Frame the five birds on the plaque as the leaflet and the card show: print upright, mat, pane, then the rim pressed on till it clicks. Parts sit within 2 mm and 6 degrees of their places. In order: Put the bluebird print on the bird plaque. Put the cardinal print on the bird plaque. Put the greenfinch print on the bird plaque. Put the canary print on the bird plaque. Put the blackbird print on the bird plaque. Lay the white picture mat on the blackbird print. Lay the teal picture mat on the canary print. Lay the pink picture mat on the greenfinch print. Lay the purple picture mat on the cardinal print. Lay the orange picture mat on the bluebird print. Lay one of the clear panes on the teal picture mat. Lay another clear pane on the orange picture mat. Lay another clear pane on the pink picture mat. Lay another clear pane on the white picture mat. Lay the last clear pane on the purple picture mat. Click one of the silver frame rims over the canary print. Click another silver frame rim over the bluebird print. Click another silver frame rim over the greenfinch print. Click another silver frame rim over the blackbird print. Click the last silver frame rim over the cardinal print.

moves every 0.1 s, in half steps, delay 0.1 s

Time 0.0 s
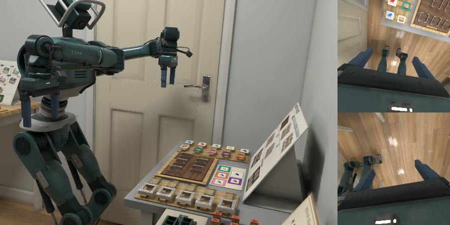C513 R413569482500600500471500404110e452526544 L502555608499600500470500405110e487518679

hold
B503498500
B511494500
B522488500
B532483500
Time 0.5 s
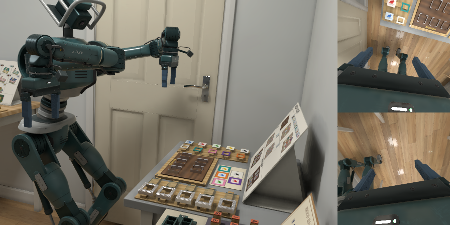C513 R415569479500600499471500404110e453526543 L504554606500600500470500405110e489518678

B541478500
B549473500
B554470500
B557469501
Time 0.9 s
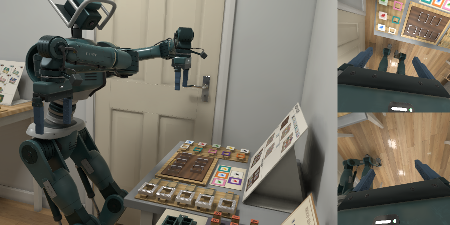C513 R430569464500600500471500404110e466526530 L519555591499600500470500405110e502518664

B558469501
B556470500
B553471500
B548474500
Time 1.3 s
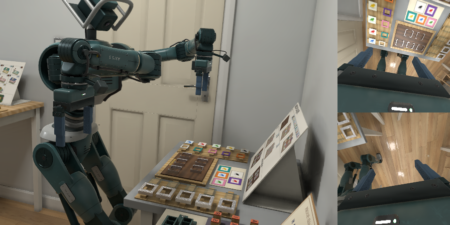C513 R449569445500600500471500404110e486526510 L539555571499600500470500404110e521518645

B541478500
B531483500
B521488500
B510494500
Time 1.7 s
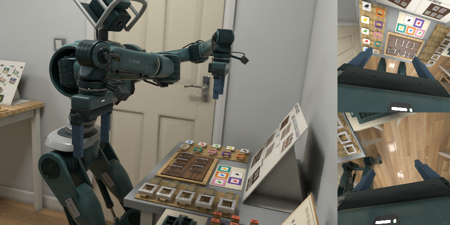C513 R462570431500600500472500404110e500526495 L552555557499600500471500404110e535518630

hold
hold
hold
hold
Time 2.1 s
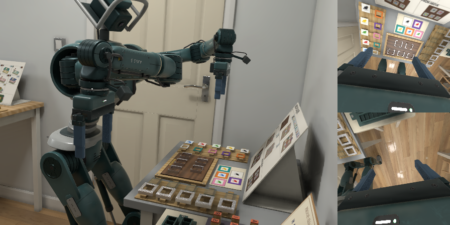C513 R463569430500600500471500404110e502526493 L552555557499600500470500404110e537518628

hold
hold
R474492502503500508460 L497508508500494500460e497490512
R444484506503500518460 L493520518500484500460e496488524
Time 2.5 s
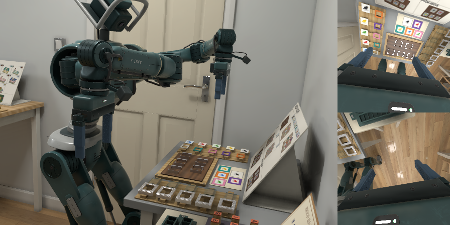C513 R463569430500600500472500404109e502526493 L552555556499600500471500404110e537518628

R419472511506500528460 L488532533500474500460e495500544
R405464516510502533460 L485540543500466500460
R401454522512504535460 L483546547500462500460
R406448528512504535466 L481548547500460500461
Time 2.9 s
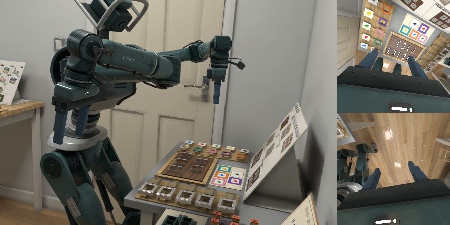C513 R445563433479598505471499404073e501527488 L550562564500600500491500400078e536518636

R410440536514506537500 L481548547500460500500
R417434544514508537500 L483546547500462500500
R425428551516512537500 L483546547500462500500
R436424556518514535500 L483548547500462500500
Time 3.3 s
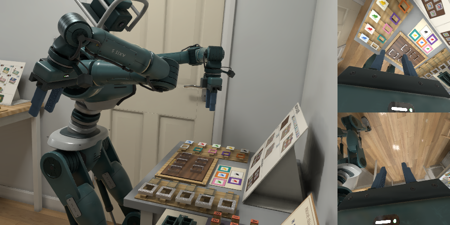C513 R426549440455588516466500406043e499529483 L546572574500600500520500402043e535522647

R450422561518516533500 L483546547500462500500
R462422565516518531500e498504494 L483546547500462500500
R475418572516520531500e500502500 L481548547500460500500
R487418577518524529500 L481546547500462500500
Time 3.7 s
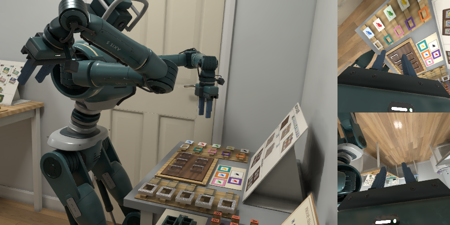C513 R416533454439572532455501411043e498530480 L542582584500600500547500412043e531527657

R503422580518526527500 L483546547500462500500
R515426581516528525500 L483548547500462500500
R531434582512530523500 L483548547500462500500
R544440583511534521500e505516510 L481548547500462500500
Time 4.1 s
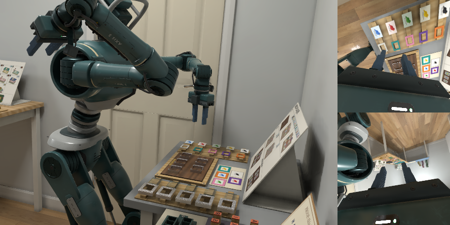C513 R417516471434555552438500421043e498531480 L538593594500600500570500429043e526532667

R557450582509536519500e507518516 L483546547500462500500
R569458582507536518500 L481546547500462500500
R579470577503536516500 L483546547500460500500
R585484569499536514500 L483544547500462500500
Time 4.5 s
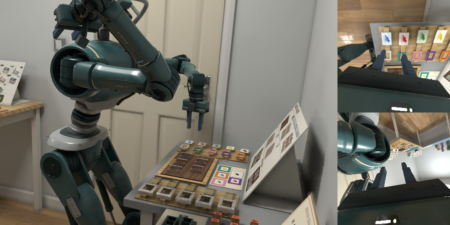C513 R429505489443543570421494439043e499536483 L534603604500600500587500452043e519536676

R590498562497538512500 L486536537500470500500
R596510560495538510500e467580454 L490524525500480500500
R598524552490536507500e423612393 L497512512
R597538540486534507500e398600378 L498504502
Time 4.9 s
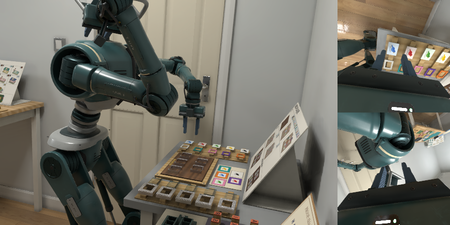C513 R449505503460541582409485463043e498546483 L532609611500600500595500470043e513538682

R594550532484532505500e397568398 L500500498500500500500
R596560530482532505500e407546422
R592570520478530503500e420532441
R583576509478526501500e433520456
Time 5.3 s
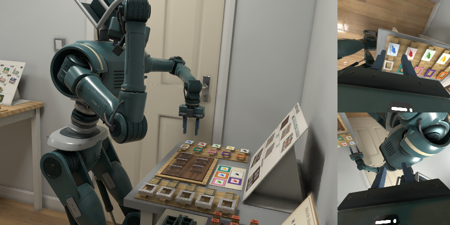C513 R469516510477550584403478487043e478563461 L532610611500600500595500470043e512539682

R576584501474526502500e435516462
R572590495472524502500e435508462
R565594488470522500500e431496458
R557596480470518500500e425488455
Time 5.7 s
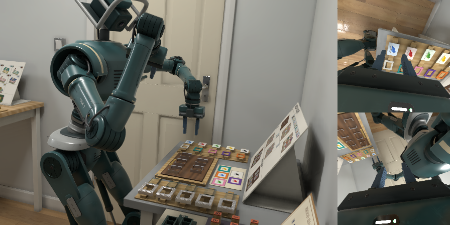C513 R485534510490565575403476509043e464566453 L532610611500600500595500470043e512538682

R546598471468516500500e425474457
R540604465466514498500e427466461
R533606458464512498500e434460464
R527606452464510498500e440458470
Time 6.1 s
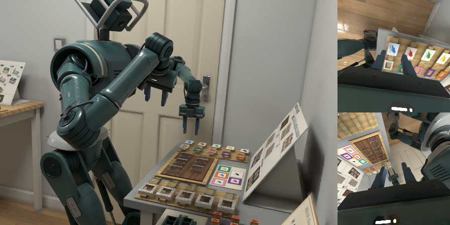C513 R495556504498581558405480525043e449562444 L532610611500600500595500470043e512538682

R518602445464506498500e451466479
R510598441462504498500
R502594438462502500500
R496588436462498500500
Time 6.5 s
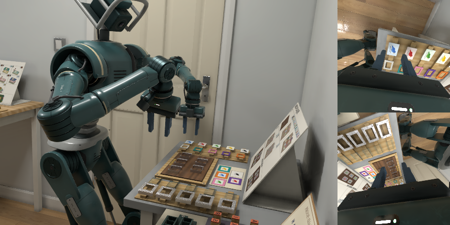C513 R499578493501594534406489533043e439556440 L532610611500600500595500470043e512538682

R492586432460494499500
R487580431460492499500
R488560445470494500500
R492536464480496499500
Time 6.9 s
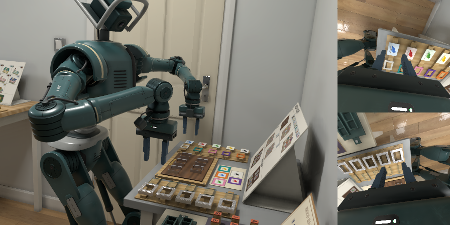C513 R497596478500600506405498531043e433556439 L532610611500600500595500470043e512538682

R495516484
R498504494496498500500
hold
hold
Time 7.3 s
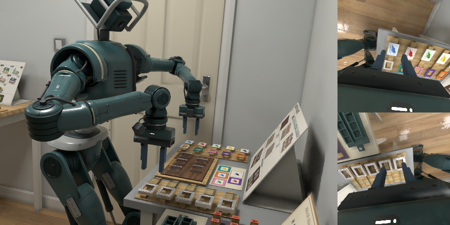C513 R496599475500600500404500530043e431556439 L532610611500600500595500470043e512538682

L498514500
L496530500
L498536500
L500536500
